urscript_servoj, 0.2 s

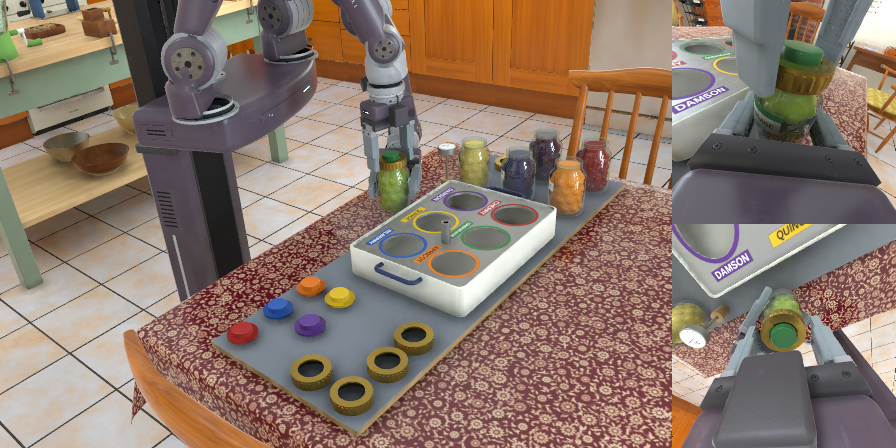R joints -20 21 29 105 -2 25 57, 391 -73 139, 1 -1 -100, -57 -82 1, 72. L joints -11 41 82 47 -71 -77 -171, 395 -83 73, 17 -97 -17, -98 -18 0, 71. Torso joints 708. Base. Camera 796 -1200 660, -38 79 -48, 92 38 -10
servoj([-0.3502, 0.3729, 0.4997, 1.8323, -0.0426, 0.4315, 0.9938]) # right
rq_move(59) # right
servoj([-0.1878, 0.7239, 1.4297, 0.8162, -1.2379, -1.3405, -2.9814]) # left
rq_move(62) # left
set_torso([0.708])
set_base([0.000, 0.000, 0.0000])

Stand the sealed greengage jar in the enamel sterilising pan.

servoj([-0.3663, 0.3295, 0.5319, 1.8859, -0.1436, 0.3146, 0.6524]) # right
servoj([-0.1877, 0.7208, 1.4310, 0.8181, -1.2377, -1.3415, -2.9820]) # left
rq_move(98) # left
set_base([0.000, 0.000, -0.0002])
